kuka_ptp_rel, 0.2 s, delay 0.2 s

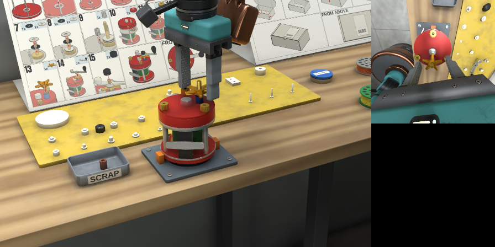R joints -28 0 105 0 75 122, 579 278 130, 0 0 -100, 100 -6 0, 60. Base. Camera -62 898 515, 66 -60 -45, -69 -73 -3

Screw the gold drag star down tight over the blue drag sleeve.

PTP_REL {A1 -0.21, A2 -0.04, A3 0.12, A4 -0.13, A5 -0.08, A6 -23.50}
